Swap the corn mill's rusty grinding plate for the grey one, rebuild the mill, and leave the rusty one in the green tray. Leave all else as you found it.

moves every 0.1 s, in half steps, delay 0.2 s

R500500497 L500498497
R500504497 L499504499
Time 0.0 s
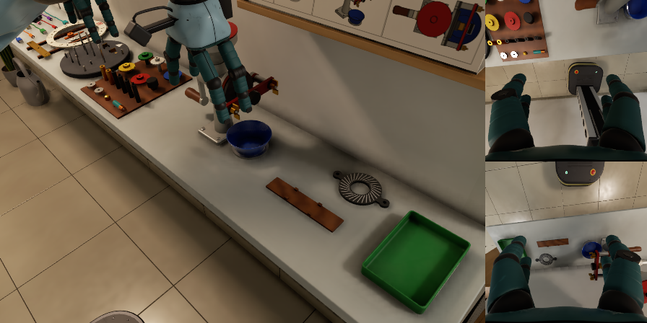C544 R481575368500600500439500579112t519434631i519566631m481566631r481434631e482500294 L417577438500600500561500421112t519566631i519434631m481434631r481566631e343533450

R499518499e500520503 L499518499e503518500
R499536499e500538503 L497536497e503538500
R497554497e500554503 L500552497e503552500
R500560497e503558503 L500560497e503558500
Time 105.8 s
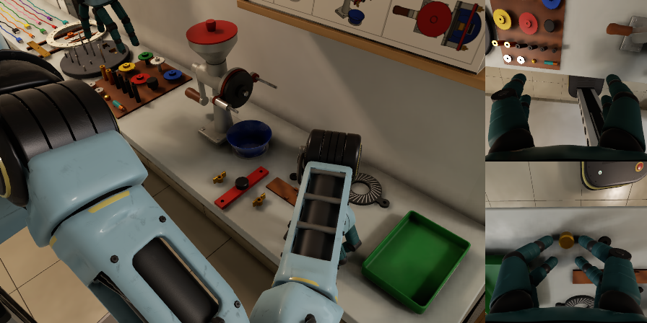C544 R523645345500600500431500572035t519474631i519525630m481522631r481479630e494590274 L417593458500600500576500435112t519566631i519434631m481434631r481566631e341550454

Ri500500501
hold
R499498498
R499486498
R497472500501498502500t500501500i500499500
R496458505509498509500t500504499i500494498m500495499r500505499
R492452516517500517500t500502500i500498500m500498501r500502501e498508504
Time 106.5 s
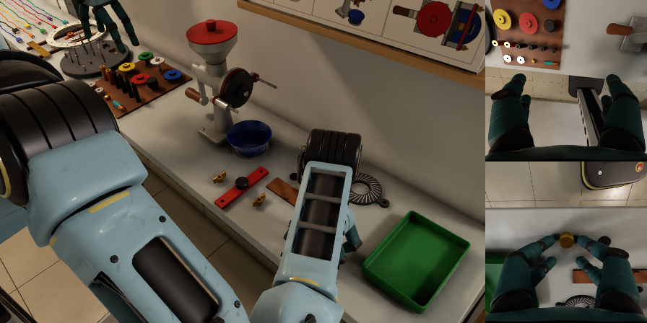C544 R523644345500600500431500572031t519476631i519524631m481523631r481476631e494590274 L417593458500600500576500435112t519566631i519434631m481434631r481566631e341550454

R486450535529500526500t500503499i500495499m500496499r500504499e492520513
R479452552537500535500t500500501i500501501m500501501r500499501
R474456563542500541500m500501500r500500501
R470460568546500543500r500499501
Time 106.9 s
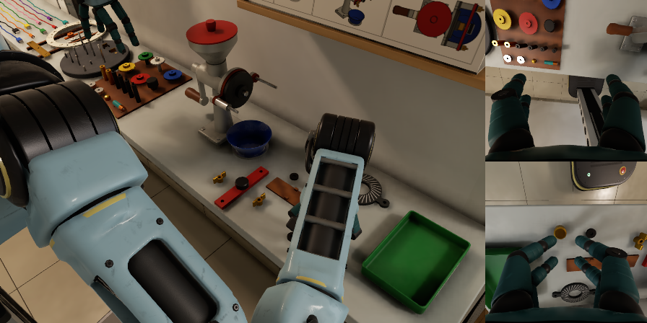C544 R522637348492599509431488572025t519479631i519521631m481521631r481479631e494591274 L417593458500600500576500435112t519566631i519434631m481434631r481566631e341550454

R467462571546500543500
R467464573546500543500t500500499
R467464573546500543500
R467466573546500543500
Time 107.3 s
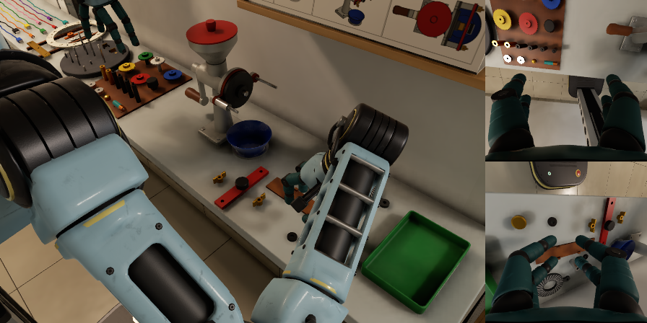C544 R516629360467588534439453564026t519479632i519521631m481522631r481479631e492597279 L417593458500600500576500435112t519566631i519434631m481434631r481566631e341550454

R467466573548502542500e477544554
R467466573546502543500e472544557
R465466572546502543500e470542561
R464466573546500543500
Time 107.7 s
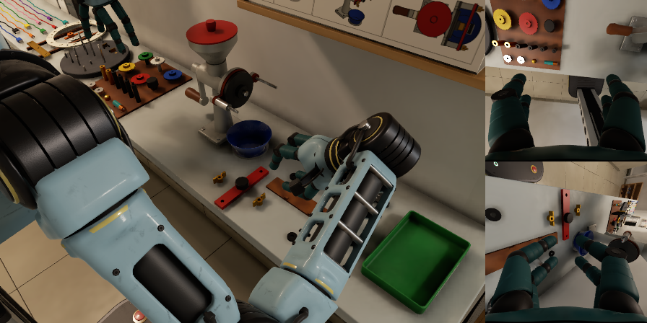C544 R510622374447564555455423546026t519479631i519522631m481522631r481479631e490604288 L417593458500600500576500435112t519566631i519434631m481434631r481566631e341550454

R462468577548500542500
R458470579546500543500
R453476578540502538500
R449482576533502533500
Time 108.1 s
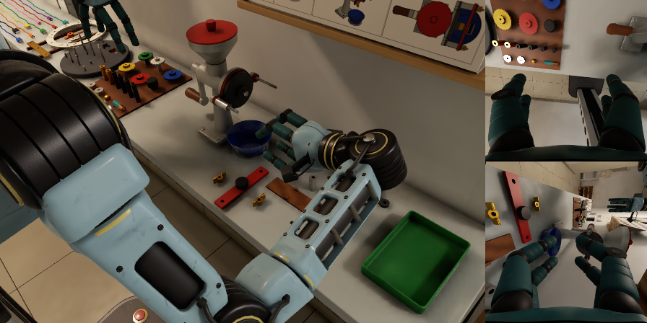C544 R504617386435535567476406526026t519479631i519522631m481522631r481479631e484611299 L417593458500600500576500435112t519566631i519434631m481434631r481566631e341550454

R446490566521502519500e460520551
R448494557
R456498544
R465498533
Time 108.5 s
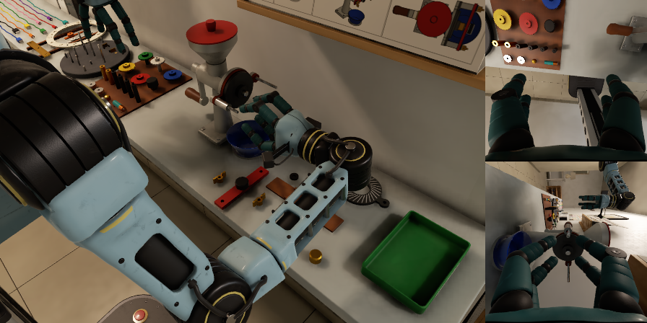C544 R496612400430503572498400503026t519479631i519522631m481522631r481479631e478615309 L417593458500600500576500435112t519566631i519434631m481434631r481566631e341550454

R480500517
R492500506
hold
hold
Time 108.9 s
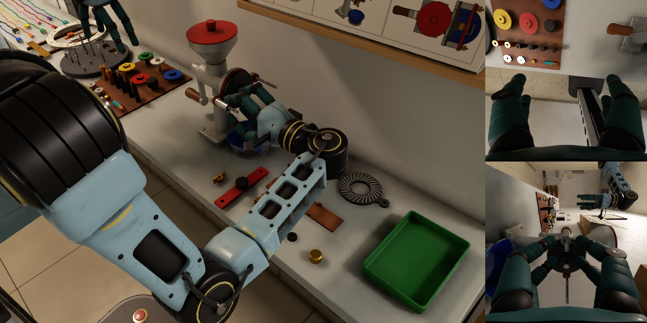C544 R488611408431500572500400500026t519479631i519522631m481522631r481479631e474616313 L417593458500600500576500435112t519566631i519434631m481434631r481566631e341550454

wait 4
R500500497
hold
hold
hold
R495498504
R490498507
R488496511503500500500
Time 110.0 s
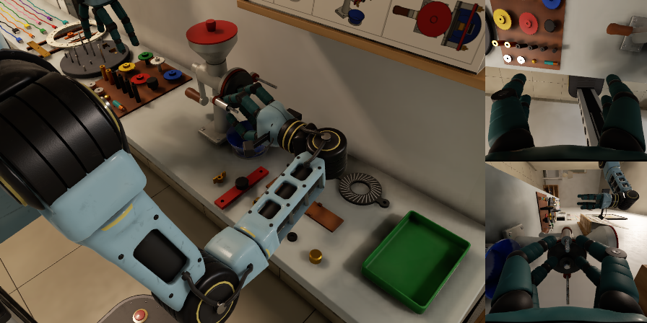C544 R488612408431500572500400500026t519479631i519522631m481522631r481479631e474616313 L417593458500600500576500435112t519566631i519434631m481434631r481566631e341550454

R488498511
R492498506
hold
hold
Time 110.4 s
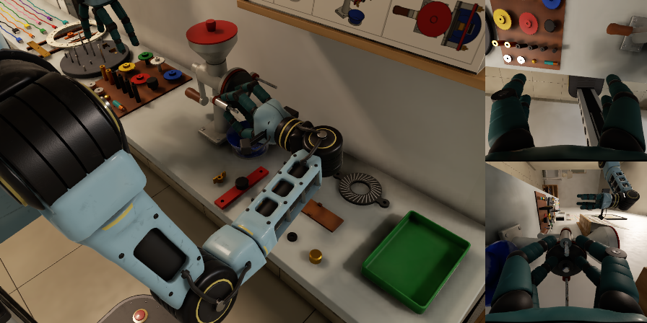C544 R487611410431500572500400500026t519479631i519522631m481522631r481479631e474617314 L417593458500600500576500435112t519566631i519434631m481434631r481566631e341550454

Rt500504501i500494500m500496501r500506500
hold
Rt500505500i500494500m500495500
Rt500506500i500494500m500494500r500506500
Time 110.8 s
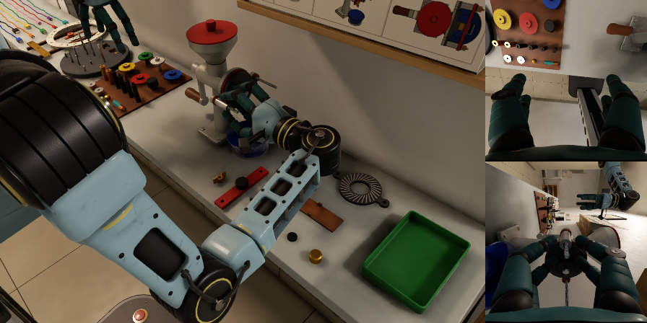C544 R486611411431499572500400499023t519481631i519519631m481520631r481481631e474617314 L417593458500600500576500435112t519566631i519434631m481434631r481566631e341550454

Rt500506500i500494500m500494500r500506500
Rt500503500i500494500m500494500r500506500
Rt500500499i500499499m500494499r500506499
Rm500494500r500506500
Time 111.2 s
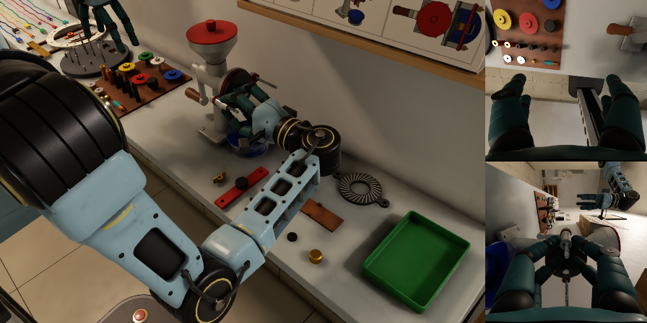C544 R486611411431499572500400499013t519485632i519515632m481515631r481487631e474617314 L417593458500600500576500435112t519566631i519434631m481434631r481566631e341550454

Rm500495500r500505500
Rm500495500r500504500
Rt500502499i500497499m500498499r500502499
Rt500505499i500492498m500494497r500506497
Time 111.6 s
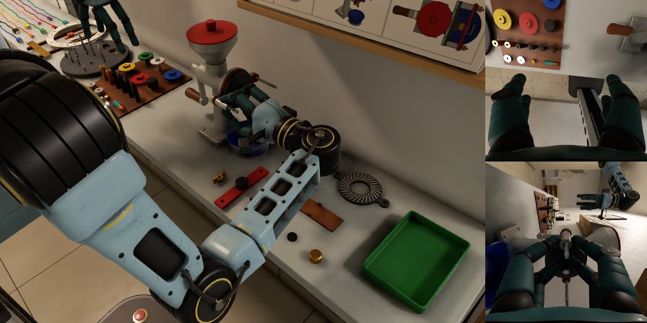C544 R486611411431499572500400499014t519484631i519515631m481508631r481494631e474617314 L417593458500600500576500435112t519566631i519434631m481434631r481566631e341550454

Rt500508497i500487495m500490494r500511494
Rm500490495
Rt500508497m500490495
Ri500488495
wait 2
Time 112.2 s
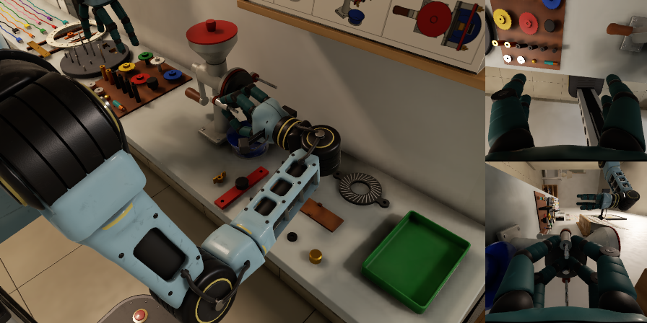C544 R486611411431499572500400499011t519486631i519513631m481507630r481495630e474617314 L417593458500600500576500435112t519566631i519434631m481434631r481566631e341550454

R507498490
R516498481
R527500469
R535500460t500506498i500490496m500492496r500508496
R541500454t500504499i500493498m500495498r500505498e514494485
R541500454499500498500t500503499i500494498m500496498r500504498e517494486
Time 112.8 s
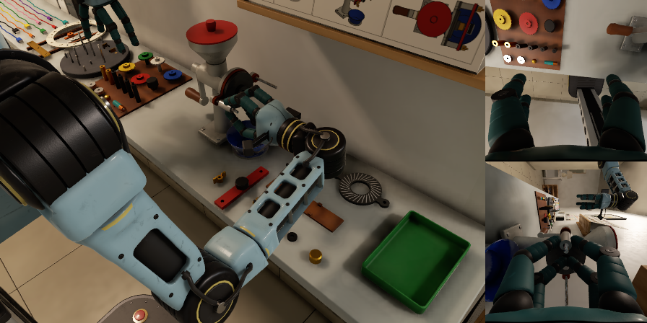C544 R489611408431499572500400499011t519486631i519513631m481507630r481495630e475616312 L417593458500600500576500435112t519566631i519434631m481434631r481566631e341550454

R541500454494500495500t500504499i500492498m500494498r500505498e520492480
R536504454487500489500t500505498i500491496m500493497r500507497e525490472
R528508453479500481500e527486466
R519512454473500473500t500506498i500490496
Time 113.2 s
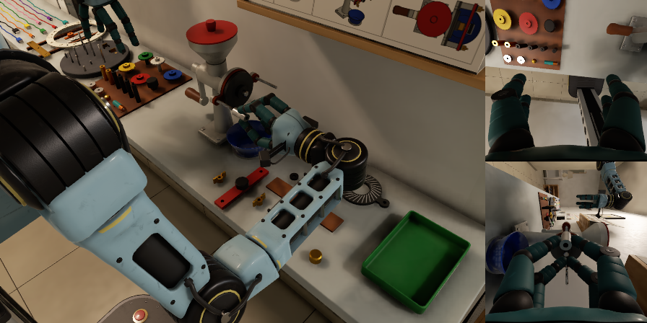C544 R496612400431501573499400501012t519486631i519514631m481507630r481495630e477615309 L417593458500600500576500435112t519566631i519434631m481434631r481566631e341550454

R511516457468500469500i500491497
R506518461467498467500t500505498i500492497m500494497r500506497
R505520462467498467500t500504499i500494498m500495498r500505498
R503520463467500467500
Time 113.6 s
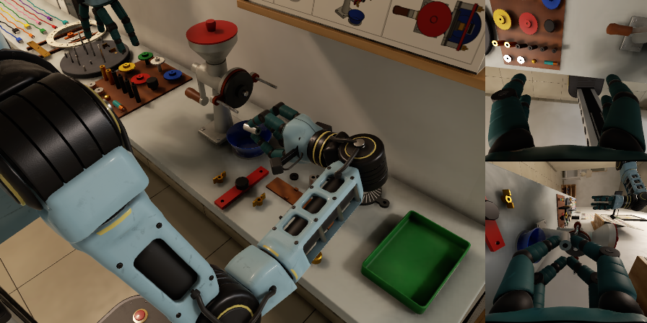C544 R500614393433522571485402516011t519486631i519513631m481507630r481495630e482613301 L417593458500600500576500435112t519566631i519434631m481434631r481566631e341550454

R503522463465500469500i500495498m500496498r500504498
R503522463465500469500e522478472
R504522465465500469500e522478476
R503520466467500467500i500494498e521478478
